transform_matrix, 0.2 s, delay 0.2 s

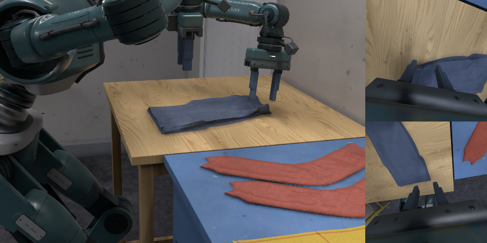R 370 -111 978, -2 9 -100, 25 -96 -9, 36. L 581 12 865, -8 -13 -99, -96 -24 11, 48. Base. Camera 358 -1167 1212, 1 94 -34, 100 0 2
right matrix: 0.969 0.247 -0.016 0.370 0.247 -0.965 0.090 -0.111 0.007 -0.091 -0.996 0.978; gripper: 0.036
left matrix: 0.249 -0.965 -0.084 0.581 -0.963 -0.237 -0.128 0.012 0.103 0.113 -0.988 0.865; gripper: 0.048
base: 0.000 0.000 0.000

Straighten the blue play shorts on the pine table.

right matrix: 0.969 0.246 -0.016 0.371 0.247 -0.965 0.090 -0.111 0.007 -0.091 -0.996 0.978
left matrix: 0.249 -0.965 -0.085 0.584 -0.963 -0.237 -0.128 0.039 0.103 0.113 -0.988 0.869
